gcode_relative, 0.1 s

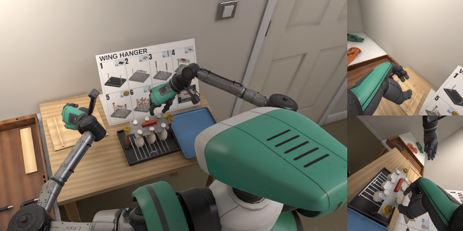R 561 0 147, 15 0 -99, -1 100 0, 17, tips 16 26 124, 15 72 127, 7 44 66, -10 42 59, -21 41 53. L 597 282 214, 66 -38 -64, -50 -87 1, 29, tips 15 -24 124, 24 -69 125, 6 -69 125, -10 -40 66, -22 -40 60. Base. Camera -262 342 1166, 58 -29 -76, -36 -93 8

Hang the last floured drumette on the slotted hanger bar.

T1 G91 G1 X0.4 Y0.0 Z20.1 A0.0 B0.0 C0.0 S15.4
T1 M100 (index) -0.4 -1.4 0.0
T1 M100 (middle) 0.0 0.0 1.7
T1 M100 (ring) 0.0 -1.0 1.6
T1 M100 (little) 0.0 -1.0 0.5
T2 G91 G1 X0.0 Y0.0 Z0.0 A0.0 B0.0 C0.0 S29.3
